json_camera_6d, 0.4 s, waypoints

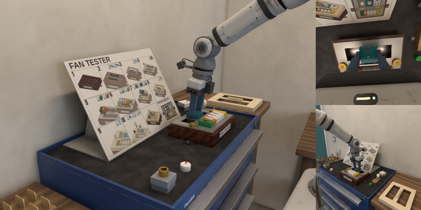R 132 19 986, -12 92 37, 55 -25 80, 44. Camera 389, 1 -95 -30
{"arm": {"position": [0.132, 0.019, 0.986], "rotation": [-0.829, -0.298, 0.473, 0.546, -0.252, 0.799], "gripper": 0.044}}

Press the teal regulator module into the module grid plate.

{"arm": {"position": [0.132, 0.021, 0.987], "rotation": [-0.830, -0.287, 0.477, 0.546, -0.248, 0.800], "gripper": 0.059}}
